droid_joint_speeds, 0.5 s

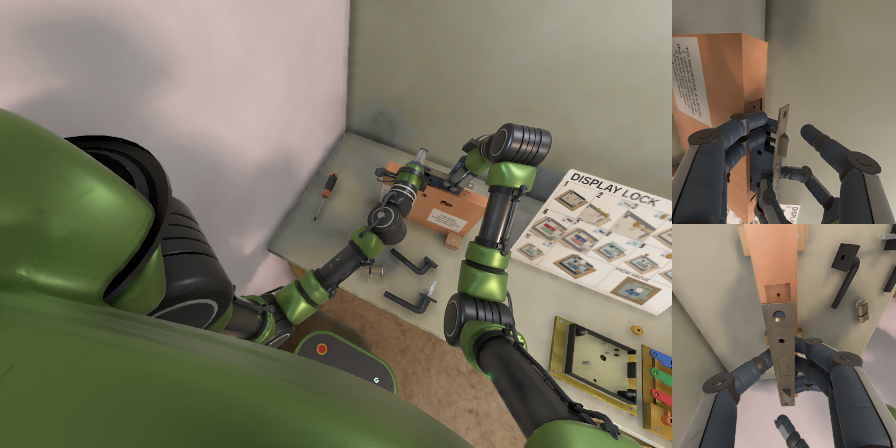R joints -14 29 99 5 -86 -158, 640 -33 231, -3 31 -95, -100 -1 3, 7, tips 0 -13 145, 12 12 146, -12 11 146. L joints -26 -2 113 -74 -26 -112, 632 56 244, 88 -2 -48, 48 1 88, 37, tips 0 27 146, 12 -26 147, -12 -27 147. Torso joints 637. Base. Camera 91 28 825, 43 22 -88, 46 -89 0

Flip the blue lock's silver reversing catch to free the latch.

[0.00, 0.00, 0.00, 0.00, 0.00, 0.00, 1.00, 0.000, 0.000, 0.000, 0.000, 0.000, 0.000, 0.000, 0.000, 0.000, 0.04, -0.01, 0.01, 0.04, 0.03, -0.03, 0.73, 0.000, 0.000, 0.000, 0.000, 0.000, 0.000, 0.000, 0.004, -0.002, 0.000, 0.000, 0.000, -0.002]
